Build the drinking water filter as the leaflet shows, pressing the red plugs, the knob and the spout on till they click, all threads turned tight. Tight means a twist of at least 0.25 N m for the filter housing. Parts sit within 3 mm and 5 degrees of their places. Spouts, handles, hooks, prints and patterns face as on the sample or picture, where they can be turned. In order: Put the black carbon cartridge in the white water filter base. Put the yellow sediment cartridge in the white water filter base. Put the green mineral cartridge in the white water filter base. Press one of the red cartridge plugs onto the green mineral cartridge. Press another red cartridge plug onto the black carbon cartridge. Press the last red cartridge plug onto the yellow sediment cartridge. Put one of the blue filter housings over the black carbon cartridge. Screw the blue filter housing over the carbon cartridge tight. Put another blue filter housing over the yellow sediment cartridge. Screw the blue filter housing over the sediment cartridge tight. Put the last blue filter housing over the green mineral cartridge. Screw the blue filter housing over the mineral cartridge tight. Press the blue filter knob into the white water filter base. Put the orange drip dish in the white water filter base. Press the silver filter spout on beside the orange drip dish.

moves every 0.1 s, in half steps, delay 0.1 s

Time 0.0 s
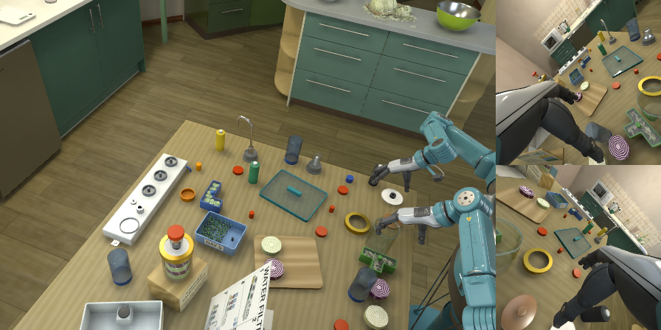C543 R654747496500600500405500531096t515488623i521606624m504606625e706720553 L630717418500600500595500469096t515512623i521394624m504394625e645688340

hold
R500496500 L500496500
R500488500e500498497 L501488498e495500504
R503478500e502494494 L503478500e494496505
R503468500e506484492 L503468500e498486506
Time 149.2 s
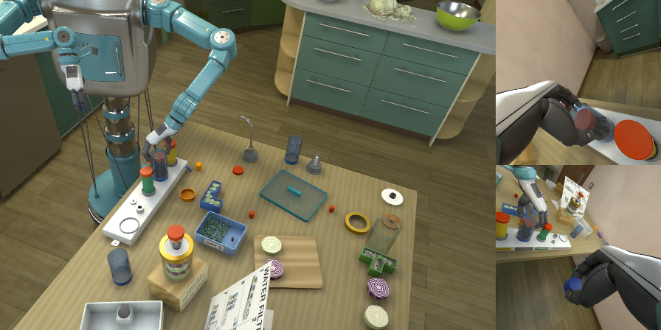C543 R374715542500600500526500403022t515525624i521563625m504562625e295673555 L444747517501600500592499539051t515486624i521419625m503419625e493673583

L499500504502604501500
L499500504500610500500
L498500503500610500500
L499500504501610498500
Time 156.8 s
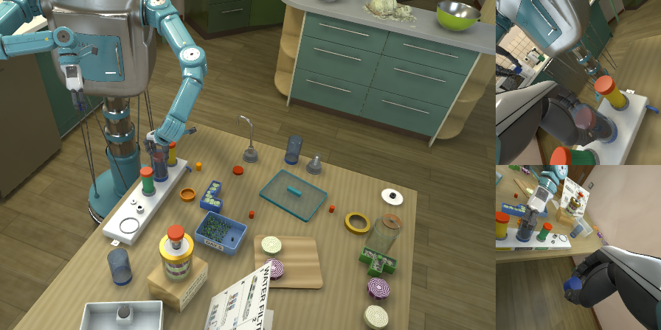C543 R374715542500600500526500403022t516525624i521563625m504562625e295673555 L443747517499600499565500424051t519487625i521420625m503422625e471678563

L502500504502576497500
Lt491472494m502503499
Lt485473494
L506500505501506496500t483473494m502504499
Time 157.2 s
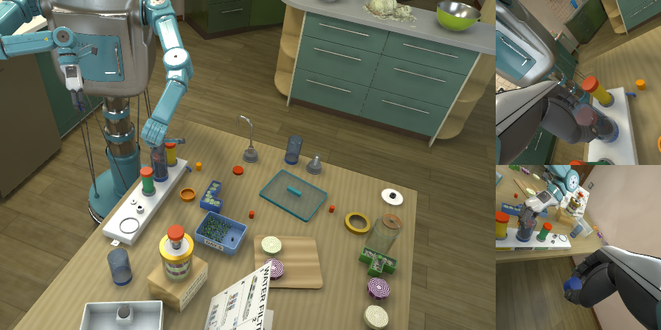C543 R374715542500600500526500403022t516525624i521563625m504562625e295673555 L443747517499600500530500405049t528486624i518421625m503424625e459678557

Lt482473494
Rt500515496 Lt481473494i503517497
L506500505501506498500t483477495i502515497m501504499
L506500505501504498500t494491500i501506500m501502500
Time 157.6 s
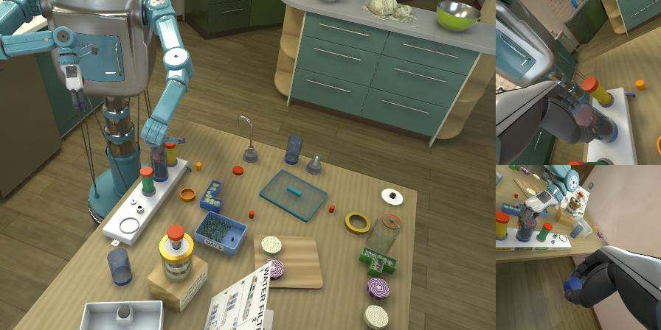C543 R374715542500600500526500403022t516525624i521563625m504562625e295673555 L443747517499600500530500405049t527486624i518421625m503423625e459678557

Lt501500500i500499500m500499500
L504500505500504497500t501501500
Lt501501500i500498500m500498500
L502500501501502498500t500501500i500497500m500497500
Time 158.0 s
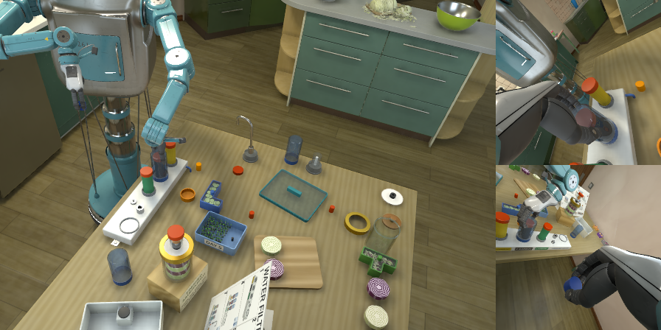C543 R374715542500600500526500403022t515525624i521563625m504562625e295673555 L443747518499600500530500405053t527489624i518420625m503422625e460678557

L500500500501498498500t500503500i500495500m500495500
L500502500501466498500t494505500i501495500m501493500e517496508
L502502501500424500500t491503500i502497500
L502500501500398500500t491501500i502499500
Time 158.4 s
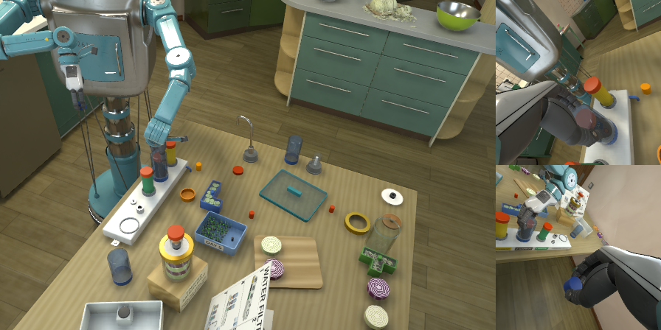C543 R374715542500600500526500403022t515525624i521563625m504562625e295673555 L443748518500600500553500415063t522493624i519414625m503415625e465678559

L502500501500390500500t494500500e597494558
L500498500500390500500t496500500i501500500m501499501
L497498500500390500500
L497498500499390502500e584482578
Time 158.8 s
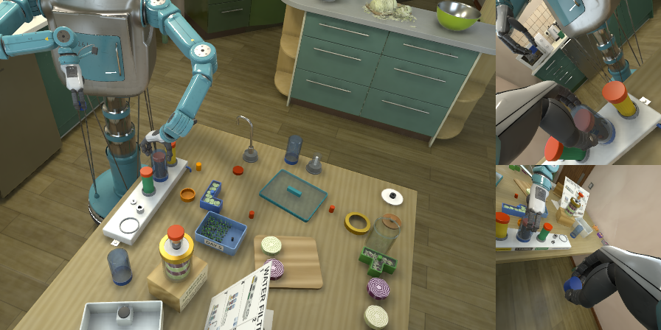C543 R374715542500600500526500403022t515525624i521563625m504562625e295673555 L443748518501600501598499479064t516493624i521414625m504413625e484676573

L498498499499390502500
L498498499499404502500e550470556
L498498499497422500500
L500500500497432500500
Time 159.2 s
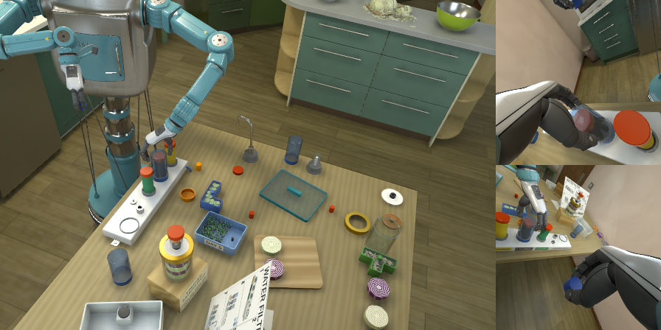C543 R374715543500600500526500403022t515525624i521563625m504562625e295673555 L443748518501600500588499547064t516493624i521414625m504413626e495671584

L499500502499436502500
L499498502500442503500
L497500500502446501500e507498511
L498500499500446500500e508522516
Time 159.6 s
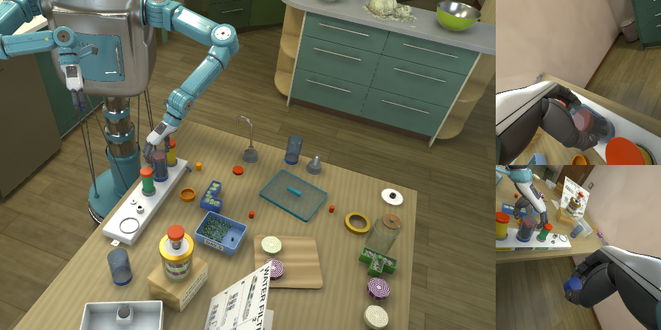C543 R374715542500600500526500403022t515525624i521563625m504562625e295673555 L443748518500600501561499580064t516493624i521414625m504413626e497667587

L500500497500456500500
L502498497499476502500
hold
hold
